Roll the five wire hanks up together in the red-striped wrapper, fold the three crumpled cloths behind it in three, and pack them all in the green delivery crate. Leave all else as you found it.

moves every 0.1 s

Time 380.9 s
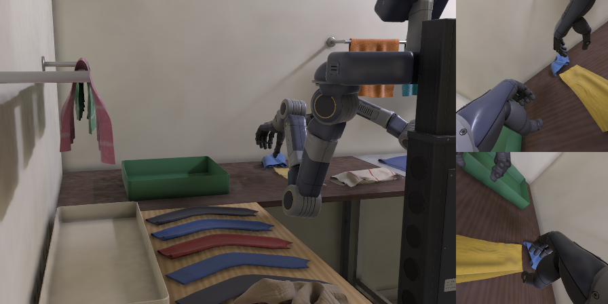C511 R574585738489597523404484524045t515516624i521577625m504577625r487578622l472579609e665569684 L539581691487594530532533411045t515483625i521423626m504423626r488422622l472421609e554604605

R521490499492508509500 L490497504499495499500
R519491498493508508500 L492497503500496499500
R517492498493507507500 L493498503500497499500
R513494498495505505500 L495499502500498499500
R509497499497503503500 L497499501500498499500
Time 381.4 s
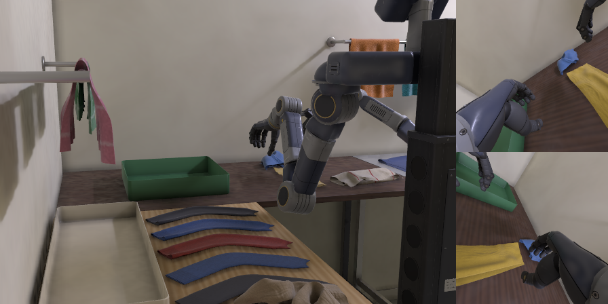C511 R583581738478597512412475539045t515516624i521577625m504577625r487578622l472579609e672575681 L534580693487595529539531413045t515483625i521423626m504423626r488422622l472421609e551602609

R504498499498502502500 L498499500
hold
R501499499
hold
hold
R501500500 L501500501
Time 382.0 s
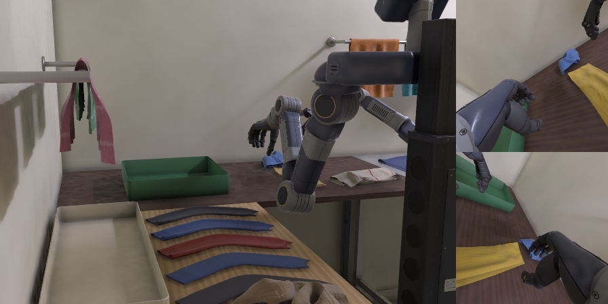C511 R584580737476597511413474541045t515516624i521577625m504577625r487578622l472579609e673575681 L533580693487595528540531414045t515483625i521423626m504423626r488422622l472421609e550602609

R502500501500500502500 L501502505502502499500
R505501503499500504500 L502504510504503498500
R507503505498501506500 L502506516506504497500
R509505508498501508500 L503508522508506497500
R510505509498501509500e509508494 L503511525510507496500
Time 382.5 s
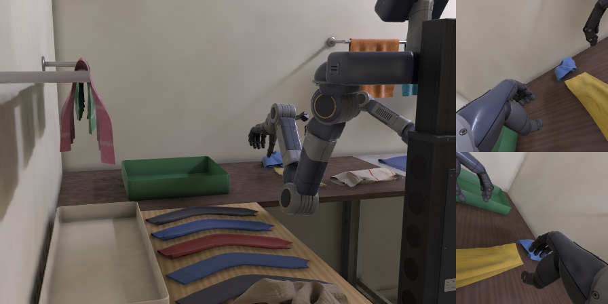C511 R587582741466594509416466543045t515516624i521577625m504577625r487578622l472579609e674578679 L535584702495592539535538414045t515483625i521423626m504423626r488422622l472421609e552603607

R511505509497501509500 L503511525510507496500
R509504507498501508500 L503509523509506496500
R507504506499501506500 L502507517507504497500
R505502503499500504500 L501504511505503498500
R503500501499500503500 L501502506
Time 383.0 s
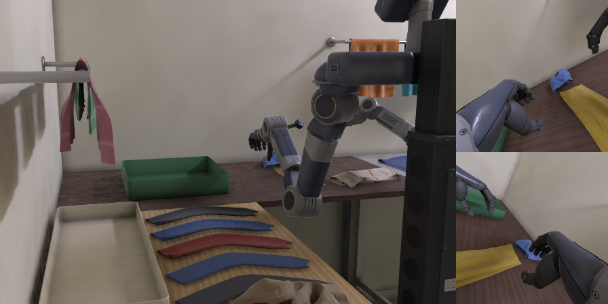C511 R590584744456590506421458545045t515516624i521577625m504577625r487578622l472579609e677582676 L536588713504587550530547417045t515483625i521423626m504423626r488422622l472421609e555604605

R501500500
hold
hold
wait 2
B501500500
B508498500
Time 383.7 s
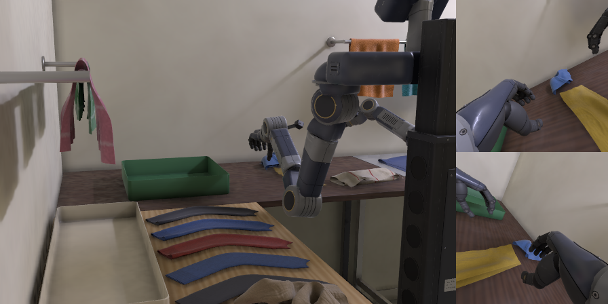C511 R590584744455589506422458546045t515516624i521577625m504577625r487578622l472579609e677582676 L536588713504586550530547417045t515483625i521423626m504423626r488422622l472421609e555604605

B521495500
B534492501
B543490501
B547488501
B545489500
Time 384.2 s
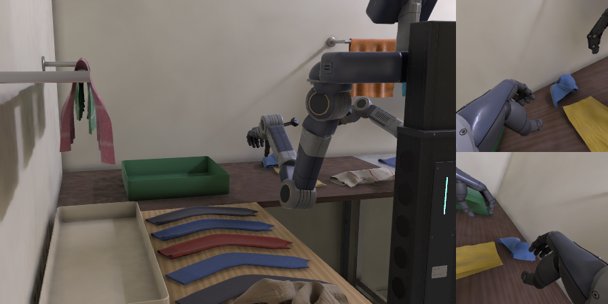C511 R589585766455589506421458546045t515516624i521577625m504577625r487578622l472579609e676582695 L535588735504587550530547417045t515483625i521423626m504423626r488422622l472421609e554604624

B538491500
B527493500
B514496501
hold
hold
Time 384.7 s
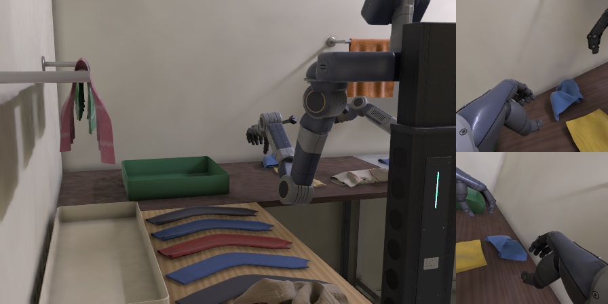C511 R589584776455589506421458545045t515516624i521577625m504577625r487578622l472579609e676582708 L535588744503586550530547417045t515483625i521423626m504423626r488422622l472421609e554604637

hold
hold
hold
hold
hold
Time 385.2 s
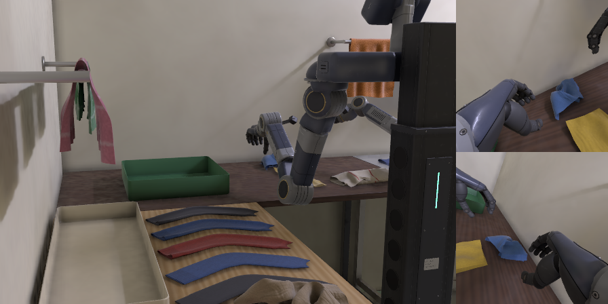C511 R589584776455589506421458545045t515516624i521577625m504577625r487578622l472579609e676582708 L535588745503587550530547417045t515483625i521423626m504423626r488422622l472421609e554604637

hold
hold
Rt500501500i500499500m500499500r500499500l500499500
R498501501501501501500t500502500r500496500l500497500 L501501500501500500500
R495504502503501502500t500508499i500496499m500498499 L502503501503500500500
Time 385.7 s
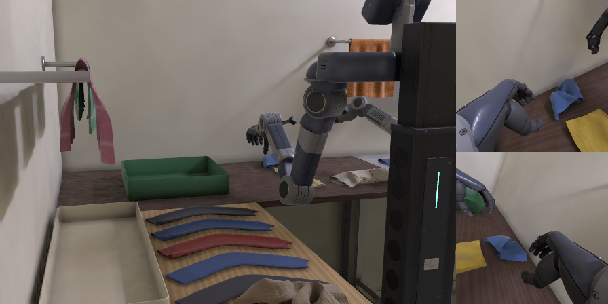C511 R588584776454589507422456545043t515518624i521576625m504576625r487575622l472577609e676582707 L535588745503586551530548418045t515483625i521423626m504423626r488422622l472421609e554604636

R491508504505502503500t500502500i500499500m500499500 L502506503505499501500
R487511507506503504500t500507500i500496500m500497500 L503508505507499501500
R483514510508504505500t500499500i500499500m500498500 L504511507510498501500
R480516512510505506500t500505500i500497500 L504513508512498501500
R479517512510505507500t500497500i500501500 L505514508513498502500
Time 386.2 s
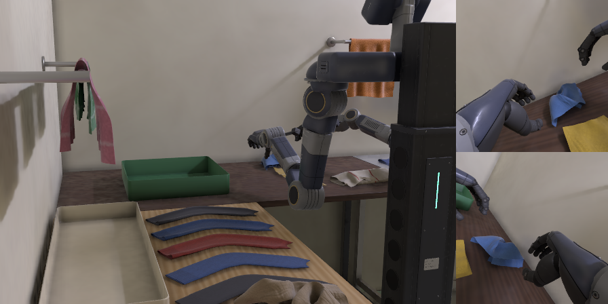C511 R579592782448582522430444543034t515524624i521572625m504573625r487574622l472576609e672586704 L536594749500576565532562428045t515483625i521423626m504423626r488422622l472421609e561606630

R479517511510504507500 L505515508512498502500
R481516510509504506500 L505514508511498501500
R484515510507504505500 L505513507509499501500
R486513508505503503500 L504512506507499501500
R488510507503502502500 L503511505505499500500
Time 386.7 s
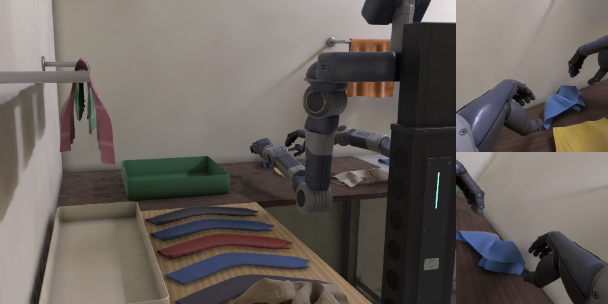C511 R570599788443574535437433540038t515520624i521573625m504573625r487574622l472576609e664588701 L538600753497565576532573440045t515483625i521423626m504423626r488422622l472421609e567607626

R490507505 L504510504
R491506504501500500500 L504509504501500500500
R493505503 L503507503
R494504502 L502506502
R496502502 L502503501
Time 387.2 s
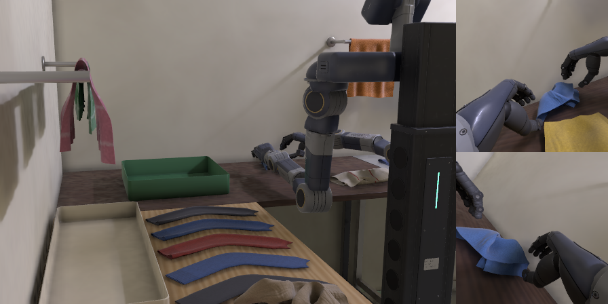C511 R565603791442573536438432539038t515520624i521573625m504573625r487574622l472576609e658585702 L539605756497563578532574441045t515483625i521423626m504423626r488422622l472421609e567607626

R498501501 L501502500
hold
hold
R500499499
hold
hold
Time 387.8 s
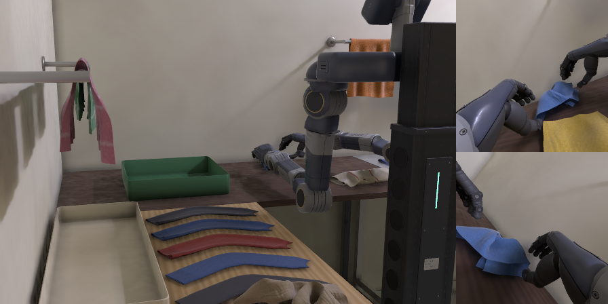C511 R564604792442573536438432539038t515520624i521573625m504573625r487574622l472576609e657585703 L540606756497563578533574441045t515483625i521423626m504423626r488422622l472421609e567607626

hold
hold
R501498498
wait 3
R500499499 L500500500
R499499500 L500500501
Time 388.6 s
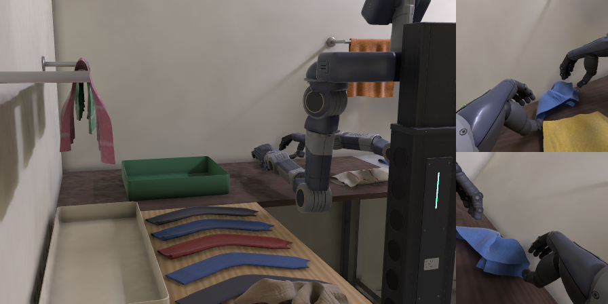C511 R564604791442573536438432539038t515520624i521573625m504573625r487574622l472576609e657585703 L540606756497563578533574441045t515483625i521423626m504423626r488422622l472421609e567607626

R497499501 L500499502
R496499502 L500499504
R494500503 L500499506
R494500504 L499500506
R493500503 L500500506
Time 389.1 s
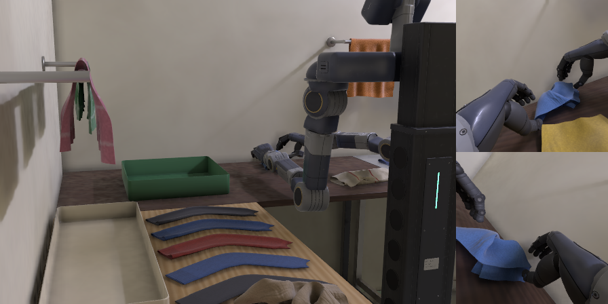C511 R561604794442573536438432539038t515520624i521573625m504573625r487574622l472576609e653582704 L539606759497563578533574441045t515483625i521423626m504423626r488422622l472421609e565607629

R493500503 L500499506
R494499503 L500500506
R496500502 L500500504
R497500501 L500500502
L500499501
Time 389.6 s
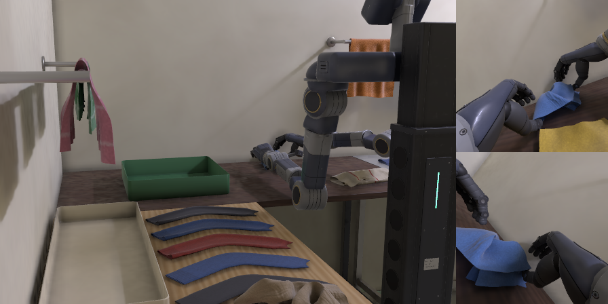C511 R558605795442573536438432539038t515520624i521573625m504573625r487574622l472576609e648578705 L539606762497563578533574441045t515483625i521423626m504423626r488422622l472421609e564607631

R500498499 L500499501
hold
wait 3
Rt500504500i500496500m500496500r500495500l500495500 Lt500493500i500506500m500506500r500505500l500504500
R501499499 L501500499
Rt500504500i500495500m500496500r500495500l500495500 Lt500493500i500506500m500506500r500506500l500504500
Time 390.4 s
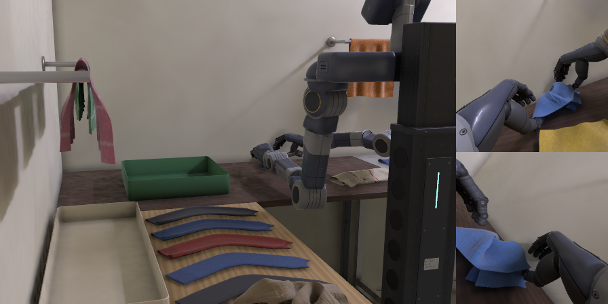C511 R558605795443573536438432539032t515523624i521570625m504570625r487570622l472572609e648578705 L539606762497563578533574441035t515478625i521428626m504427626r488426622l472424609e564607632

Rt500503500i500496500m500496500r500495500l500495500 Lt500495500i500506500m500506500r500506500l500505500
Rt500503500i500496500m500496500r500495500l500495500 Lt500495500i500506500m500506500r500506500l500505500
Rt500503500i500495500m500496500r500495500l500495500 Lt500495500i500506500m500506500r500506500l500505500
Rt500503500i500495500m500496500r500495500l500495500 Lt500495500i500506500m500506500r500506500l500505500
Rt500503500i500495500m500496500r500495500l500495500 Lt500495500i500506500m500506500r500506500l500505500
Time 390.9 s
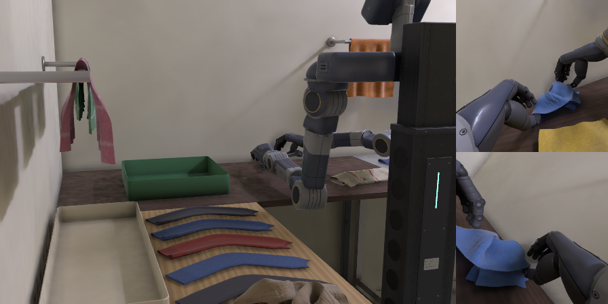C511 R557605795442573536438432539023t515527624i521564625m504565625r487563622l473566609e648578705 L539606762497563578533574441020t515471625i521436626m504435626r488434622l472431609e564607632

Rt500504500i500495500m500495500r500495500l500495500 Lt500495500i500506500m500506500r500506500l500506500
Rt500504500i500495500m500495500r500495500l500495500 Lt500494500i500506500m500506500r500506500l501506500
Rt500504500i500495500m500495500r500495500l500495500 Lt499494500i500507500m500506500r500506499l501506500
Rt499504500i500495500m500495500r500494500l500495500 Lt499494499i500507499m500506499r500506499l500506500
Rt499504500i500495500m500495500r500494500l500495500 Lt500494499i500507499m500506499r500505500l500506500
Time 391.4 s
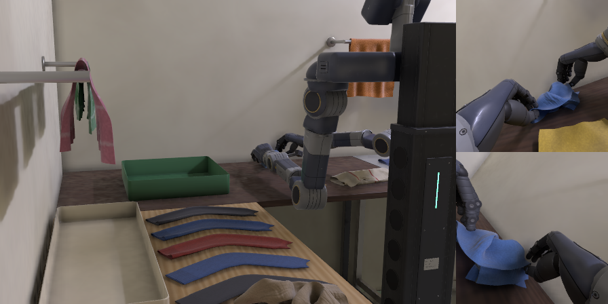C511 R557605795442573536438432539008t515533624i521556626m504557625r487554622l472557609e648578705 L539606762497563578533574441001t515462625i521447626m504446626r488445621l472441609e564607632

Rt500504500i500495500m500495500r500494500l500495500 Lt500494500i500506499m500506500r500504500l500506500
Rt500504500i500494499m500495500r500495500l500494500 Lt500495500m500506500r500505500l500506500
Rt500504500i500494499m500495500 Lt500495499i499504499m500502499r500505500l500506500
Rt500505500m500495500 Lt501487496i499509497m500504497
Rt500506500 Lt502480493i499512495m501506496
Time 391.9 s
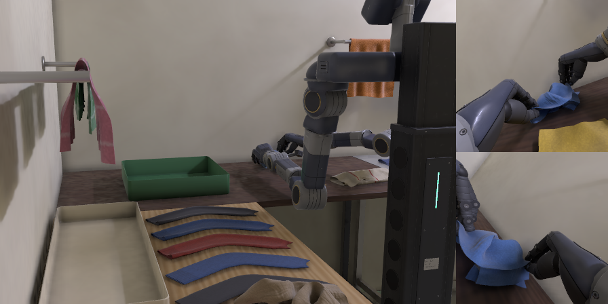C511 R558605795442573536438432539000t515536625i521550626m504550626r487547622l472550609e648578705 L539606762497563578533574441000t515462626i521448626m504448627r488452622l472450610e564607632

Lt502477491i498514494m501508496
Rt501510497i499494498m500496498
Rt501516494i499490496m501494497 Li498514495
Rt502521492i498487495m501494497
hold
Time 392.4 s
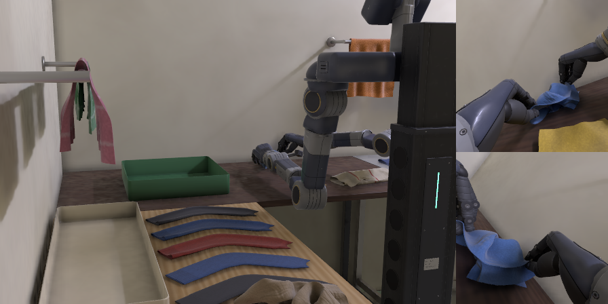C511 R558605795442573536438432539000t514540625i521551626m504544624r487547622l473549609e648578705 L539606762497563578533574441000t515462626i520448626m504450626r488453622l472451610e564607632

hold
Rt503518493
L501500499
hold
R502500498
L500500499
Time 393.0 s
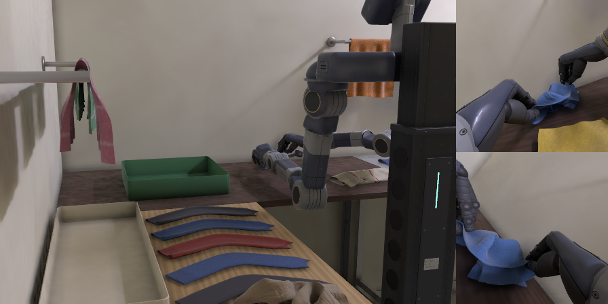C511 R558605795442573536438432539000t514540625i520551626m504544624r487547622l473549609e648578705 L539607762497563578533574441000t515462626i521448626m504450626r488453622l472451610e564607632

R501499499
hold
L501500499
R501499498
hold
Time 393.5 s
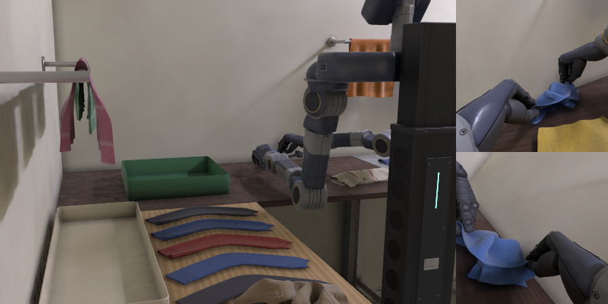C511 R558605795442573536438432539000t514540625i520551626m504544624r487547622l473549609e648578705 L539607762497563578533574441000t515462626i521448626m504450626r488453622l472451610e564607631

hold
R502499499 L501500499
hold
R501499499
hold
hold
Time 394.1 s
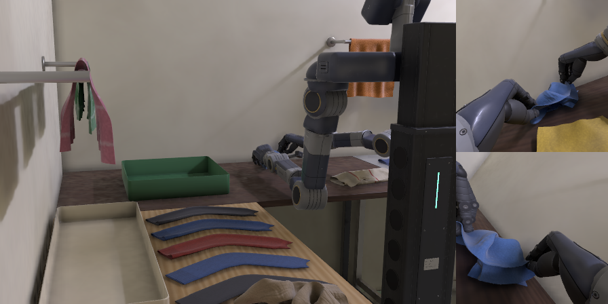C511 R558605795442573536438432539000t514540625i520551626m504544624r487547622l473549609e648578705 L539607762497563578533574441000t515462626i521448626m504450626r488453622l472451610e564607631

hold
R503496498499501500500 L500496499499500500500
R505493498498502499500 L499493500498501499500
R508490496496504499500 L498488502496502498500
R509487495495506499500 L497485503494502497500
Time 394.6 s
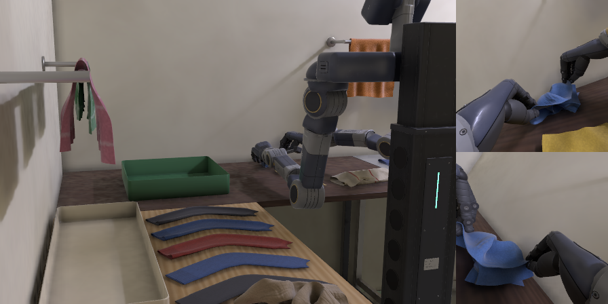C511 R559603795445575536439434543000t514540625i520551626m504544624r487547622l473549609e652579706 L539605763499566576533572438000t515462626i521448626m504450626r488453622l472451610e563606633

R510485494494507499500 L496482503493502497500
R510484494494507499500 L496482503493502497500
R510483493493507498500 L496480503493502497500
R510480493492508498500 L495478504492503496500
R512478494491510499500 L495476505491503496500
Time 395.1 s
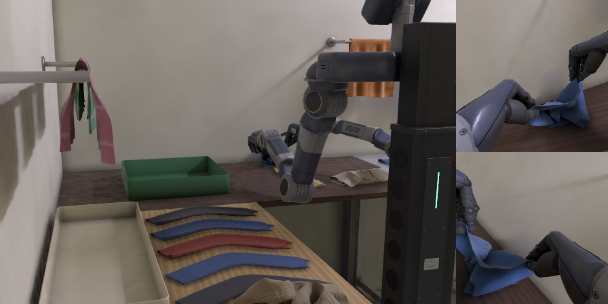C511 R566593792453581533444443560000t514540624i520551626m504544624r487547622l473549609e659582706 L536594765508576564534559426000t515462626i521448626m504450626r488453622l472451610e555604641

R512478494490510499500 L495476505491503497500
R511478494490510499500 L496476505491504497500
R509476494490510499500 L496476505491504497500
R507476494490510499500 L496475506491504498500
R508476494490510499500 L496475506490504498500
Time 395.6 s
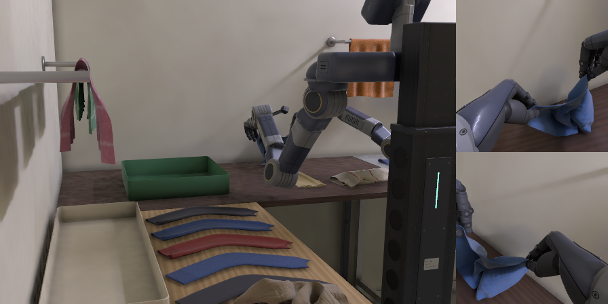C511 R570583789459587526456456578000t514540624i519551626m504544624r487547622l473549609e656581706 L534583767515585551531545416000t515462625i521448626m504450626r488453622l472451610e544595655

R508476493490510500500 L497475506490504498500
R508476493490510500500 L497476505491504498500
R507477493491510499500 L497477505492504498500
R506480494491508499500 L497480504493504498500
R505483495493506500500 L498484503494503498500e488478515
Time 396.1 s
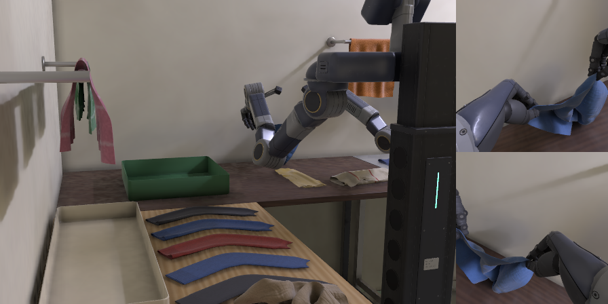C511 R574571785463591517471471591000t515541624i519551626m504544624r487547622l473549609e651575709 L532571770522591535526529408000t515462625i521448626m504449626r488453622l472451610e536581668

R504488497495505500500 L499488502496502499500
R503493498497503500500 L500492501497501499500
R502497498
hold
hold
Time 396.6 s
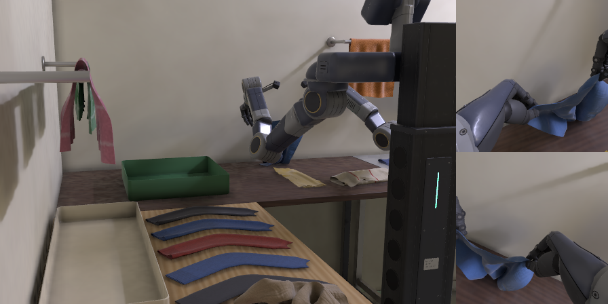C511 R575568784464592514475476594000t515541624i519551626m504544624r487547622l473549609e650572710 L532568771525592530525524406000t515462625i521448626m504449626r488453622l472451610e533576671

hold
hold
hold
hold
R501500500
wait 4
R502496499 L501496499
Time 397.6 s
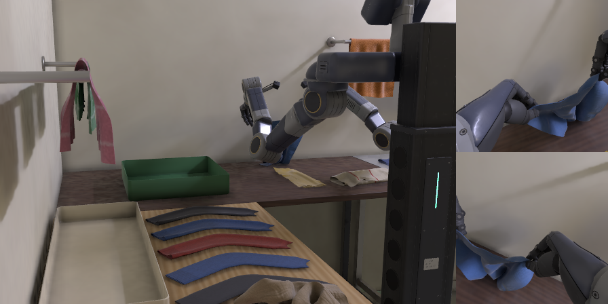C511 R575568785464592514475476594000t515541624i519551626m504544624r487547622l473549609e650572710 L532568771525592530525524406000t515462625i521448626m504449626r488453622l472451610e533577671

R502492498 L501493499
R503487498 L502488499501500501500
R504483498501500500500 L503483499
R506479498 L503477499
R506475498501500501500 L504474498501500500500
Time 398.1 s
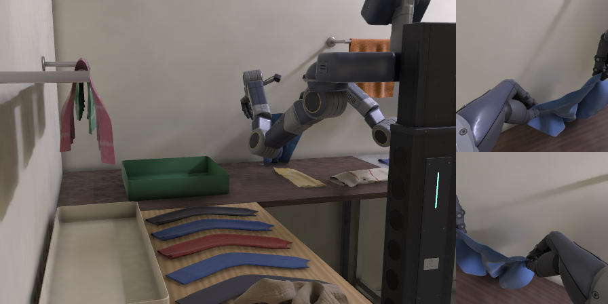C511 R577561784464592515475475594000t515541624i519551626m504544624r487547622l473549609e649569712 L532561771524592531525525406000t515462625i521448626m504449626r488453622l472451610e532573673

R506473498 L504473498
R506473498501500500500 L504473499501500500500
R507473498 L503473499
R507475498501500500500 L503474498501500500500
R506478498 L503477498
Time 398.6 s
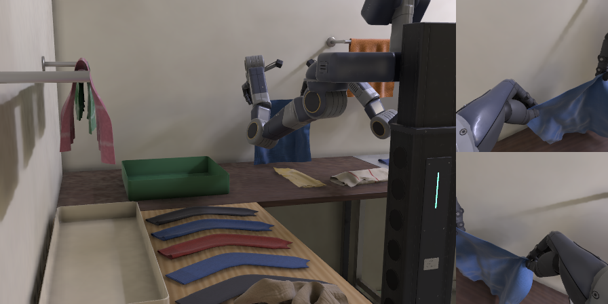C511 R579547784464592517475473593000t515541624i519551626m504544624r487547622l473549609e648562715 L534547770524592532525527407000t515462625i521448626m504449626r488453622l472451610e531565677

R504481498 L503481499501500501500
R503486499501500500500 L503487499
R503491499 L502491499
R502495499 L501495499
hold
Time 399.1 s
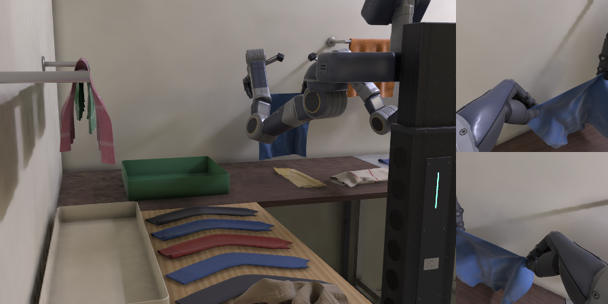C511 R581540783464592517475472593000t515541624i519551626m504544624r487547622l473549609e648559717 L534540770523592533524527407000t515462625i521448626m504449626r488453622l472451610e530561679

hold
hold
hold
hold
hold
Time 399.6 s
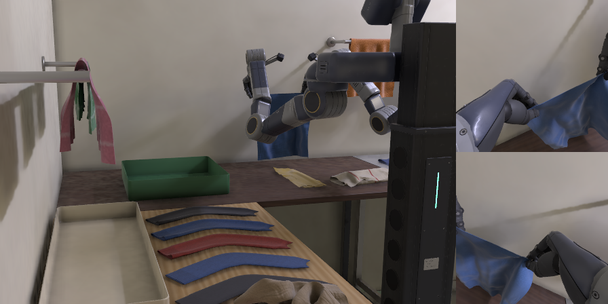C511 R581540783464592518475472593000t515541624i519551626m504544624r487547622l473549609e648559717 L534540770523592533524528407000t515462625i521448626m504449626r488453622l472451610e530561679

hold
hold
hold
hold
hold
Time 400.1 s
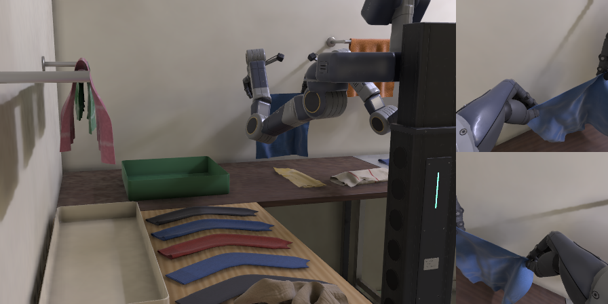C511 R581540783464592517475472593000t515541624i519551626m504544624r487547622l473549609e648559717 L534540770523592533524528407000t515462625i521448626m504449626r488453622l472451610e530561679

hold
hold
hold
hold
hold
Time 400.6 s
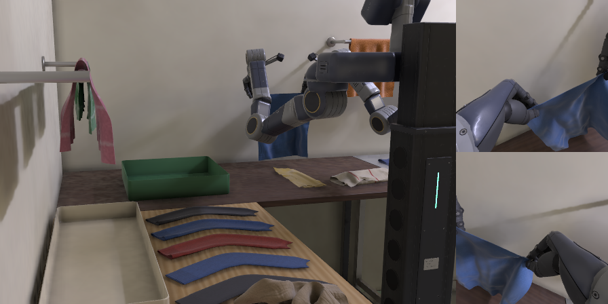C511 R581540783464592517475472593000t515541624i519551626m504544624r487547622l473549609e648559717 L534540770523592533524528407000t515462625i521448626m504449626r488453622l472451610e530561679

hold
hold
hold
hold
hold
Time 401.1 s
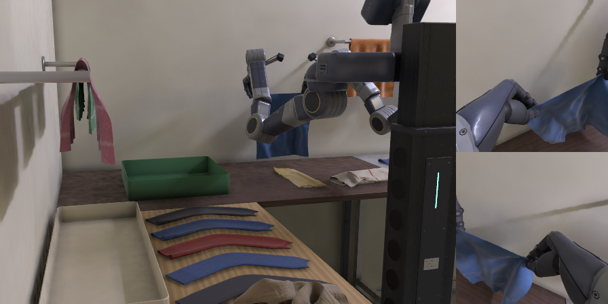C511 R581540783464592517475472593000t515541624i519551626m504544624r487547622l473549609e648559717 L534540770523592533524528407000t515462625i521448626m504449626r488453622l472451610e530561679

hold
hold
hold
hold
hold
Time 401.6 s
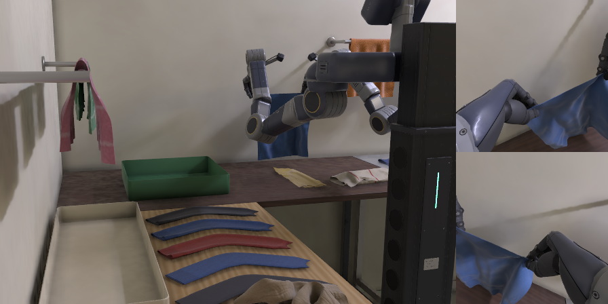C511 R581540783464592517475472593000t515541624i519551626m504544624r487547622l473549609e648559717 L534540770523592533524528407000t515462625i521448626m504449626r488453622l472451610e530561679

hold
hold
hold
hold
hold
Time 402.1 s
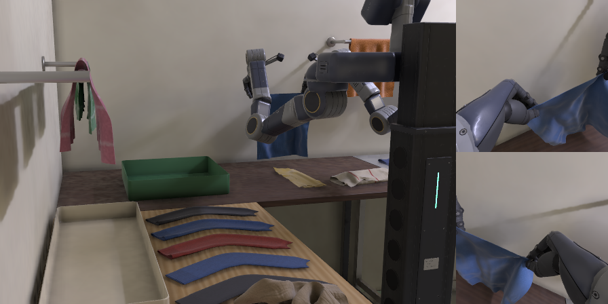C511 R581540783464592517475472593000t515541624i519551626m504544624r487547622l473549609e648559717 L534540770523592533524528407000t515462625i521448626m504449626r488453622l472451610e530561679

hold
hold
hold
hold
hold
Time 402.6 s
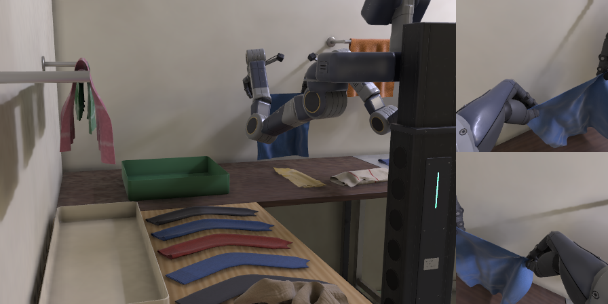C511 R581540783464592517475472593000t515541624i519551626m504544624r487547622l473549609e648559717 L534540770523592533524528407000t515462625i521448626m504449626r488453622l472451610e530561679

hold
hold
hold
hold
hold
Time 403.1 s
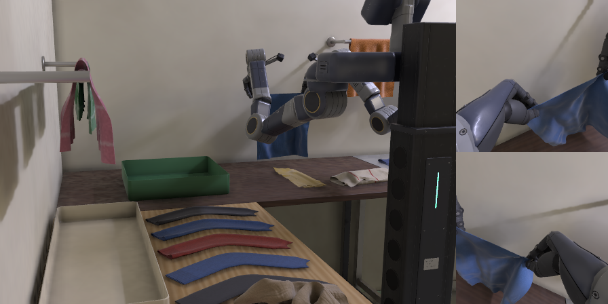C511 R581540783464592517475472593000t515541624i519551626m504544624r487547622l473549609e648559717 L534540770523592533524528407000t515462625i521448626m504449626r488453622l472451610e530561679

hold
hold
hold
hold
hold
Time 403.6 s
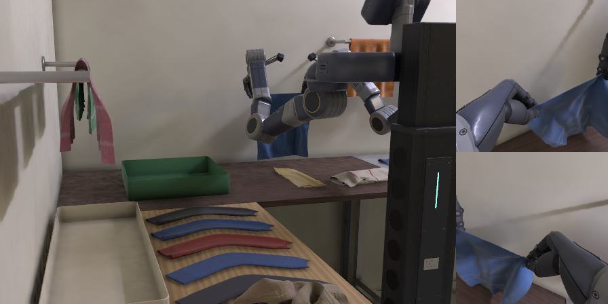C511 R581540783464592517475472593000t515541624i519551626m504544624r487547622l473549609e648559717 L534540770523592533524528407000t515462625i521448626m504449626r488453622l472451610e530561679

hold
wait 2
R505499498 L504499498
R509499497 L509499497
R514498496 L515498496
R519498495 L519498496
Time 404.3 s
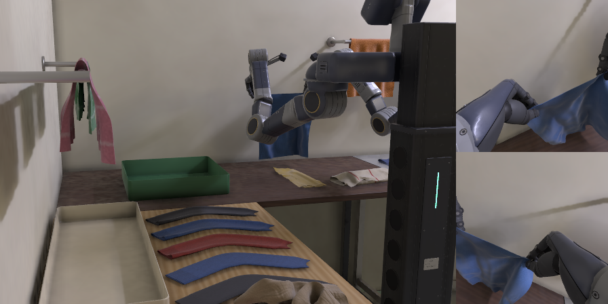C511 R583540783464592518475472593000t515541624i519551626m504544624r487547622l473549609e649560717 L537540769523591533524528407000t515462625i521448626m504449626r488453622l472451610e531562679

R524498494 L524498495e504502501
R528498493 L527498493
R529497492 L529497493
R529498492 L529497493
R529498493e517506502 L528497493
